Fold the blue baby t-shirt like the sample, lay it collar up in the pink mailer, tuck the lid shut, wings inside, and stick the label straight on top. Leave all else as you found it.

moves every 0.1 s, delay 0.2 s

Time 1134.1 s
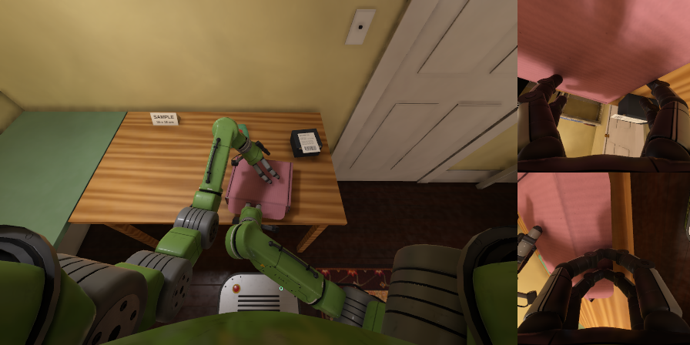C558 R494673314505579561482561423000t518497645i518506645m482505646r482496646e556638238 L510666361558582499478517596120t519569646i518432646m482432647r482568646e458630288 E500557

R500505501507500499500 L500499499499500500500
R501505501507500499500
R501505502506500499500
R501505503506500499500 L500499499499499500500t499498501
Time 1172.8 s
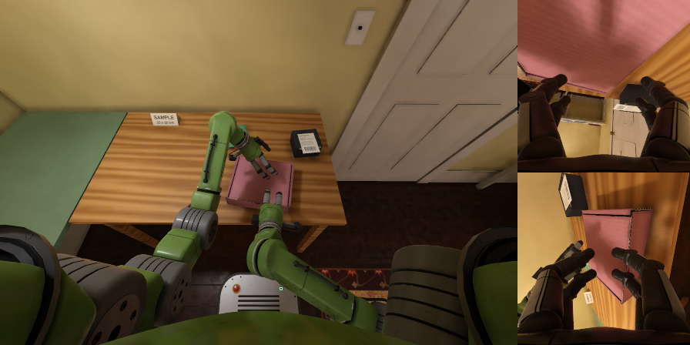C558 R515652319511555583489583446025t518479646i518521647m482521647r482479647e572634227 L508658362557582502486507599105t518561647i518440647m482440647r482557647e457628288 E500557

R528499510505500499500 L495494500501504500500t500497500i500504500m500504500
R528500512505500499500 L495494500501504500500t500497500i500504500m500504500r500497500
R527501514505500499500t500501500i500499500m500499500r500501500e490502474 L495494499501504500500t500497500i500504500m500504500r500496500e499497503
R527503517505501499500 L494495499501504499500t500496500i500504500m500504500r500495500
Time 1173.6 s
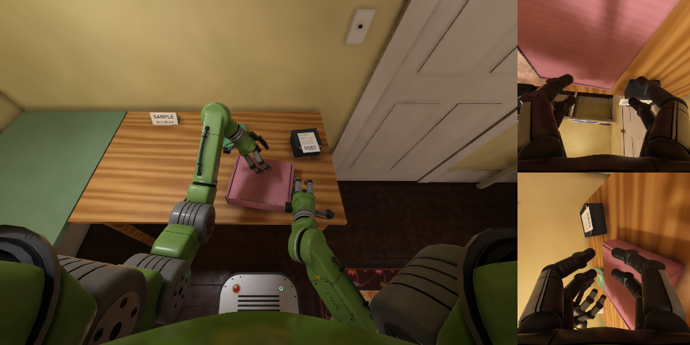C558 R538652332513545589492589456022t518481646i518519646m482519647r482481647e564632208 L504653362557582498497504600088t518553647i518449647m482448647r482548647e456624291 E500557

R521506525505500499500 L494496500501504500500t500497500i500504500m500505500r500495500
R518506525504500499500 L494497500501504500500t500496500i500504500m500505500r500495500
R515507525505500499500 L494497500501504500500t500496500i500505500m500505500r500495500
R513507525505500499500 L494497500501504500500t500496500i500505500m500505500r500495500
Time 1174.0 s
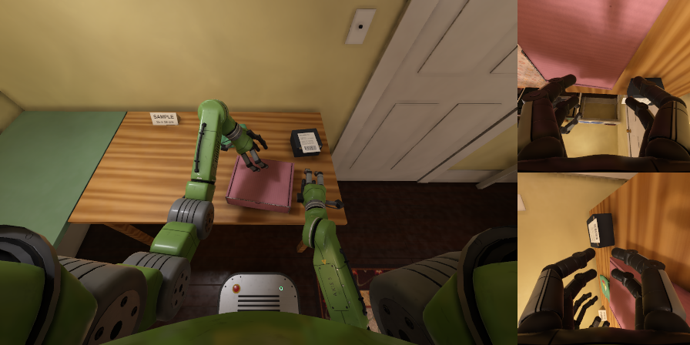C558 R548654343513539591493592462022t518481646i518519646m482519647r482481647e553635211 L501651362557582496503503600080t518549647i518453647m482454647r482543647e455623292 E500557

R511509525505500499500 L494497499501504499500t500497500i500505500m500505500r500495500
R510511525506500499500 L493498499501504500500t500496500i500505500m500505500r500495500
R510512527506500499500 L493498500501504500500t500496500i500505500m500505500r500495500
R509513528506500499500 L493498500501504500500t500495500i500505500m500505500r500495500
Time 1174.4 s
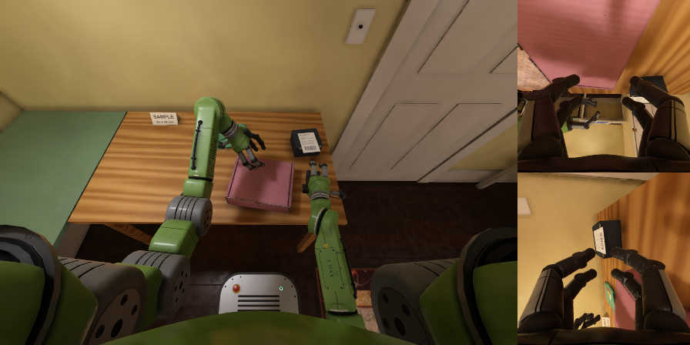C558 R554658354514531594494595469022t518481646i518519646m482519647r482481647e548639219 L499650363557582494509501600070t518545647i518458647m482459647r482537647e454622293 E500557

R506514529506500499500 L494498500500504500500t500495500i500505500m500505500r500495500
R505514528505500499500 L494499500500504500500t500495500i500505500m500505500r500495500
R503512523504500499500 L495499500501503500500t500495500i500505500m500505500r500495500
R501509516503500499500 L496499499501502500500t500495500i500505500m500505500r500495500
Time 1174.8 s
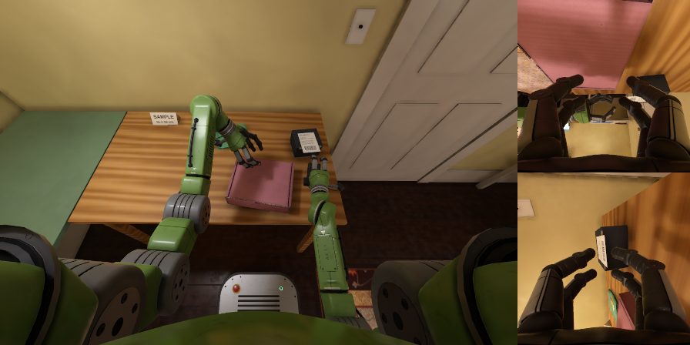C558 R558664367514522596496597478022t518481646i518519646m482519647r482481647e547643231 L496650363557582491515501599059t518539647i518464647m482465647r482532647e453620295 E500557

R500504508 Lt500495500i500505500m500505500r500494500
L499499498t500495500i500505500m500505500r500494500
Lt500494500i500506500m500505500r500494500
L499499499t500494500i500506500m500506500r500494500
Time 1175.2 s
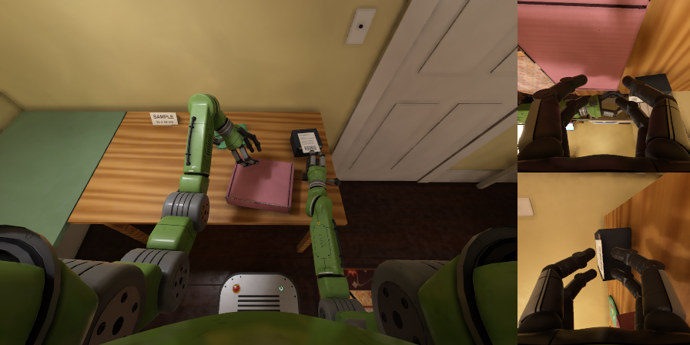C558 R559667373514519597497598481022t518481646i518519646m482519647r482481647e548645235 L495650363557582490518500598046t518532647i518470647m482471647r482525647e453620295 E500557

Lt500494500i500506500m500506500r500494500
Lt500494500i500506500m500506500r500494500
Lt500494500i500506500m500506500r500494500
Lt500494500i500506500m500506500r500494500
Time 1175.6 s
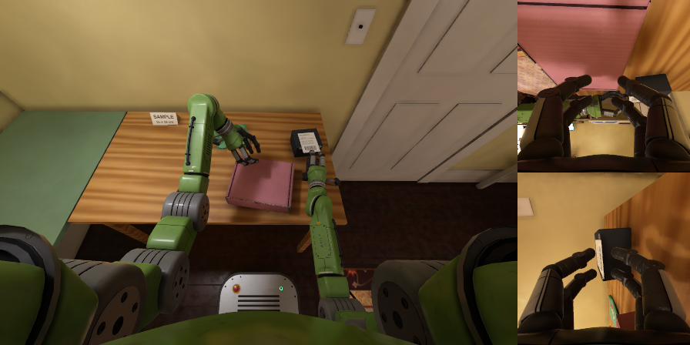C558 R559667373514519597497598481022t518481646i518519646m482519647r482481647e548645235 L494650363557582490518500598032t518525647i518477647m482477647r482518647e453620295 E500557

Lt500494500i500506500m500506500r500494500
Lt500494500i500506500m500506500r500494500
Lt500494500i500506500m500506500r500494500
Lt500494500i500506500m500506500r500494500
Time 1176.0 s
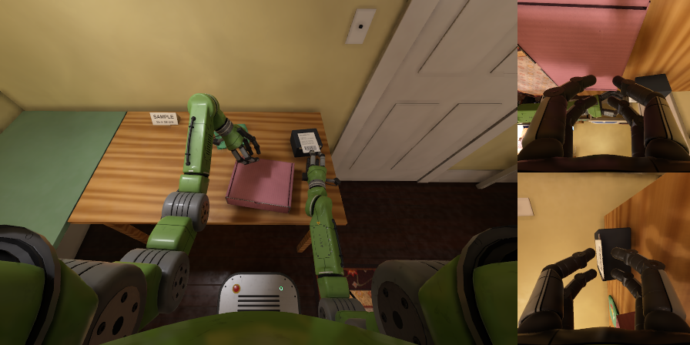C558 R559667373514519597497598481022t518481646i518519646m482519647r482481647e548645235 L494650363557582490518500598019t518518647i518483647m482483647r482512647e453620295 E500557

Lt500494500i500506500m500506500r500495500
Lt500494500i500506500m500506500
Rt500501500i500499500m500498500r500502500 Lt500494500i500506500m500506500
R499499501i500498500m500498499r500502499 Lt500494500i500506500m500505500
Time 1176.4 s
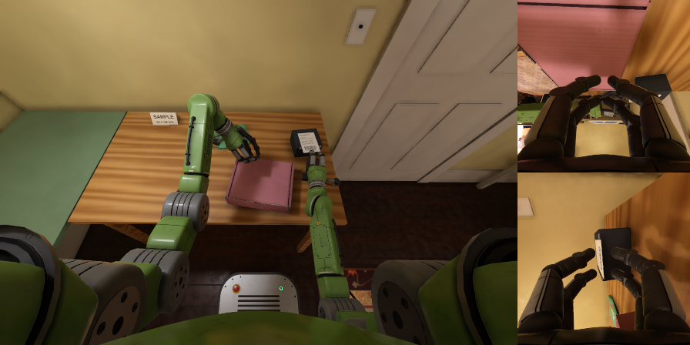C558 R559667373514519597497598481022t518481646i518519646m482519647r482481647e548645235 L494650363557582490517500598003t518510647i518490647m482491647r482505647e453620295 E500557

R499499504t500508497i500487495m500486495r500514495 Lt500494497i500509496m500510495r500490495
R499500507t500503500i500497500m500497500r500503500 Lt500485492i500523487m500524487r500477487
R499500509t500505498i500492497m500492497r500508497 Lt500489495i500517492m500517492r500484492
R498499510t500497502i500505503m500504503r500496503 Lt500494498i500510496m500510496r500490496
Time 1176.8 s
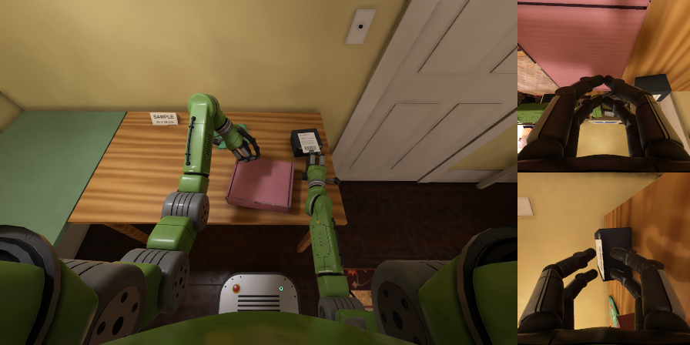C558 R559667374515519597497598481012t518485645i518513644m482512644r482487644e548645237 L494650363557582490517500598000t518506647i518494647m482494647r482505647e453620295 E500557

R498499510t500501500i500498500m500498500r500502500 Lt500497499i500505498m500506498r500495498
R498500509t500507498i500489496m500489496r500511496 Lt500497498m500506497
R498500509t500500501i500502501m500503501r500498501 Lt500497498i500505497m500505497r500495497
R498500508r500495502
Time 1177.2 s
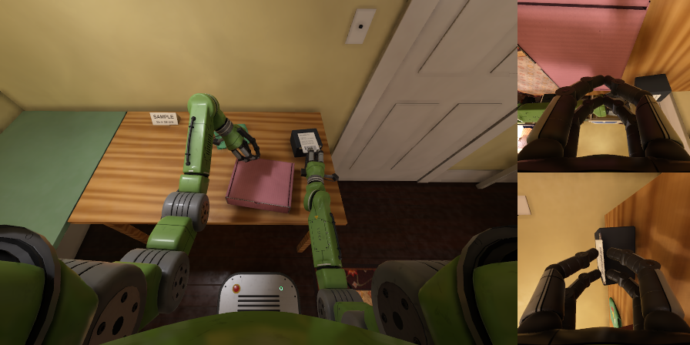C558 R558667379515519597497598481011t518486646i518512645m482512646r482488646e548645242 L494650363557582490517500598000t518506647i518494647m482494647r482506647e453620295 E500557

R498498508501500500500m500510504r500492503 Lt500497498
Rm500508503 Li500505498
Rr500498500 Lr500495498
Rm500503501 Lm500505498
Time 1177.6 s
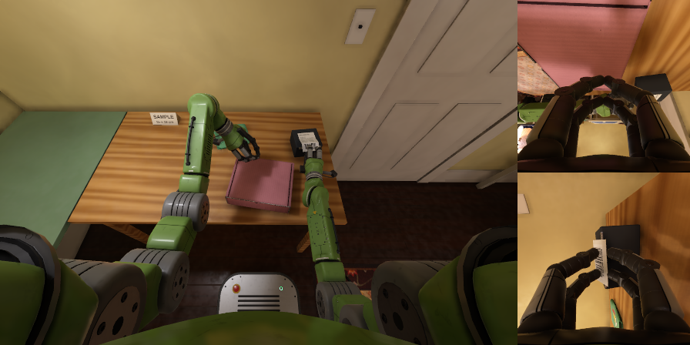C558 R557667383514518597497598482013t518485647i518514646m482516647r482485647e548646245 L494650363557582490517500598000t518507646i518494646m482493646r482506647e453620295 E500557

Lt500497499
Rm500501501 Li500504498r500496498
hold
Rm500499500
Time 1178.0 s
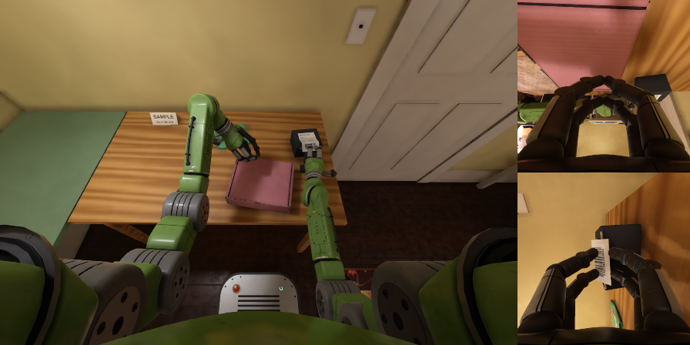C558 R557667382515518597497598482014t518485647i518515646m482518648r482485646e548646245 L494650363557582490517500598000t518507646i518494647m482493646r482506647e453620295 E500557

Lm500504498
R500500498m500498499
R501500496 Lt500498499
R501500495m500498499
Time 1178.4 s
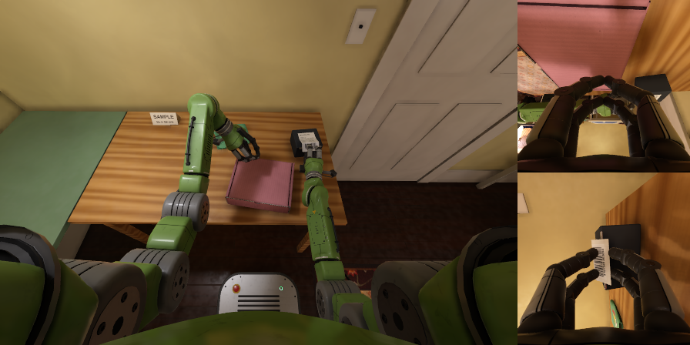C558 R557667382515518597497598482014t518485647i518515646m482517648r482485646e548646244 L494650363557582490518500598000t518507646i518494646m482493646r482506646e453620295 E500557

R500499495
R500500495 Lr500496498
R500500496
R500500497
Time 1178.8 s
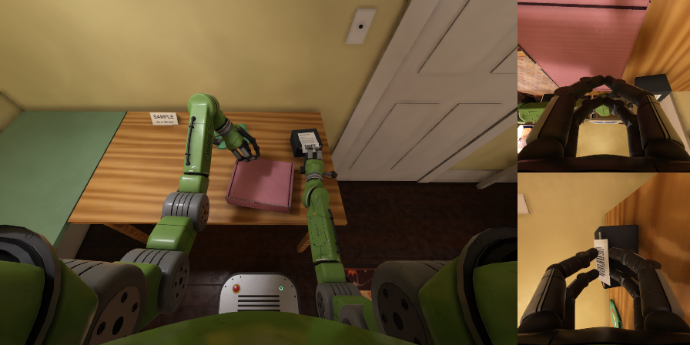C558 R558667381515518597497598482014t518485647i518515646m482515647r482485646e548646243 L494650363557582490518500598000t518507646i518494646m482493646r482506646e453620295 E500557

R500500497
hold
hold
hold
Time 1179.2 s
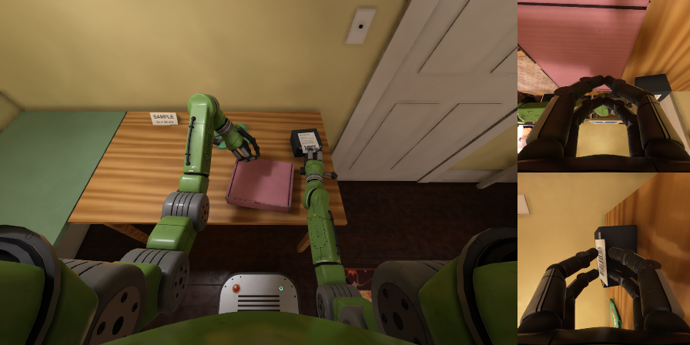C558 R558668380515518597497598482014t518485647i518515646m482515647r482485646e548646242 L494650363557582490517500598000t518507646i518494646m482493646r482506646e453620295 E500557

R500500500
R500499501
R500499502 Lr500497498
R499499502
